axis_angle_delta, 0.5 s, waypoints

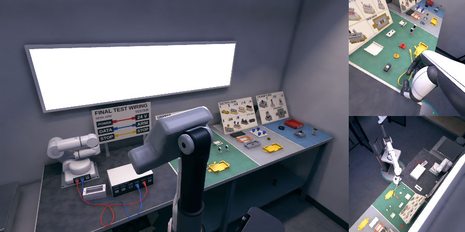R 386 -440 89, 28 15 -95, -30 -93 -23, 6, tips 24 47 155, 25 87 157, 9 62 105, -14 57 94, -30 55 85. Base. Camera -213 386 921, 59 -68 -42, -75 -66 2

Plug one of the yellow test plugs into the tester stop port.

position: -5.4 -15.4 -1.8; rotation: -0.51 0.33 -0.80 32.4; gripper: 0.9; thumb: 0.0 -0.2 0.0; index: 0.0 0.1 0.0; middle: 0.0 0.0 0.0; ring: 0.0 0.0 0.0; little: 0.0 0.0 0.0
base: 0.0 0.1 0.0
